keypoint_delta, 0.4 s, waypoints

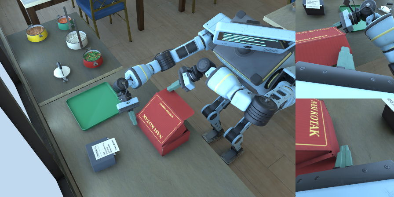R -93 1126 757, 36 54 -76, -91 1 -42, 0. L 87 972 851, -77 64 -6, -8 -1 100, 0. Base. Camera 1175, -2 78 63, 100 2 0

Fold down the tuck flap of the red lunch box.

R500500500500499500500499500 L495532495495495504496495495 B500500500
